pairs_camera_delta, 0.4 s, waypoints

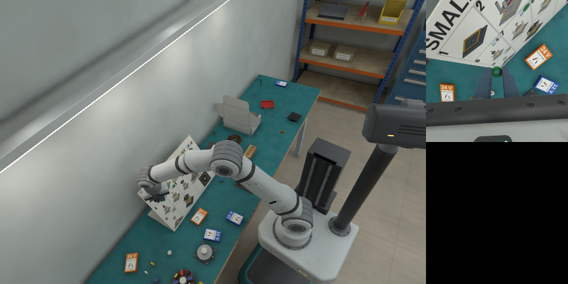R -245 267 1201, 7 56 83, 96 -28 11, 16. Base. Camera 1273, -11 -66 -74

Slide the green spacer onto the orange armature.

position x=+139 y=-53 z=+46 rotation rx=+0.8 ry=+2.6 rz=+2.9 grip=-10 | base forward=+0 left=+0 turn_left=+0.0
